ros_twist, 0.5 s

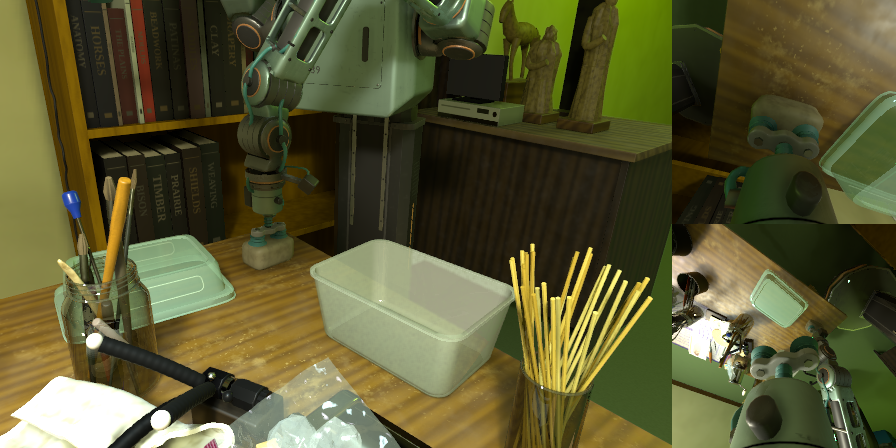R 614 -145 424, 6 16 -99, -92 -38 -12, 40. L 465 34 35, 0 1 -100, 95 -30 0, 40. Camera 1133 497 394, -83 -41 -37, -45 89 2

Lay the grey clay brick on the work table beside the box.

right_twist: {linear: {x: 0.000, y: 0.000, z: 0.000}, angular: {x: 0.00, y: 0.00, z: 0.00}}
right_gripper: {position: 0.040}
left_twist: {linear: {x: -0.006, y: 0.003, z: 0.088}, angular: {x: -0.10, y: -0.18, z: 0.00}}
left_gripper: {position: 0.040}
